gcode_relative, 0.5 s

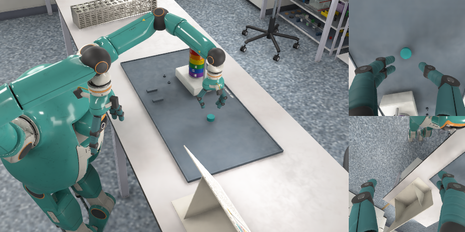R 320 -191 367, 0 0 -100, 1 100 0, 126, tips 0 -75 146, 12 74 147, -12 74 147. L 497 371 87, -1 0 -100, -86 -51 1, 50, tips 0 34 145, 12 -33 147, -12 -33 147. Base. Camera 750 -881 1108, -24 72 -65, 95 32 1

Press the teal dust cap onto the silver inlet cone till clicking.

T2 G91 G1 X3.2 Y-6.1 Z-17.6 A0.1 B0.3 C0.0 S49.8
